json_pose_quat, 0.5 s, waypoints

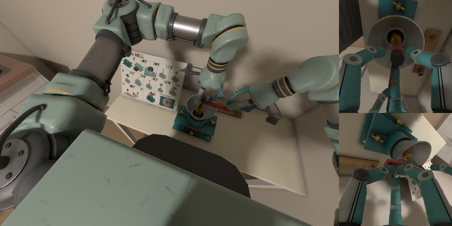R 438 -111 255, 0 53 -85, 0 85 53, 5, tips 0 -12 145, 9 6 146, -9 5 146. L 437 4 259, 0 0 -100, 81 59 0, 42, tips 0 29 147, 25 -14 147, -25 -15 146. Base. Camera 91 24 638, 49 20 -85, 37 -93 0
{"right": {"position": [0.438, -0.111, 0.255], "rotation": [0.000, -0.002, -0.961, -0.275], "gripper": 0.005, "thumb": [0.000, -0.012, 0.145], "index": [0.009, 0.006, 0.146], "middle": [-0.009, 0.005, 0.146]}, "left": {"position": [0.437, 0.004, 0.259], "rotation": [0.000, -0.452, -0.892, -0.001], "gripper": 0.042, "thumb": [0.000, 0.029, 0.147], "index": [0.025, -0.014, 0.147], "middle": [-0.025, -0.015, 0.146]}, "base": [0.000, 0.000, 0.000]}

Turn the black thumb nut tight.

{"right": {"rotation": [0.000, -0.002, -0.961, -0.277], "gripper": 0.004, "thumb": [0.000, -0.003, 0.141], "index": [-0.013, -0.002, 0.132], "middle": [0.012, -0.005, 0.131]}, "left": {"position": [0.438, 0.004, 0.259], "rotation": [-0.002, 0.168, -0.986, -0.004], "middle": [-0.025, -0.014, 0.146]}}
